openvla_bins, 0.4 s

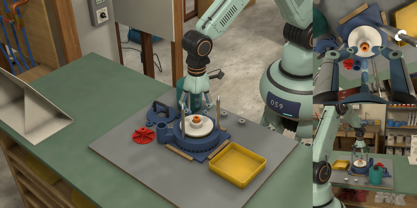R 140 17 1311, 6 81 58, -16 58 -80, 39, tips 0 -28 146, 24 14 146, -24 14 147. Camera 1802, -6 -81 -58

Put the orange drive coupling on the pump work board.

129 148 142 128 128 128 71 128 128 128 128 128 128 128 128 128
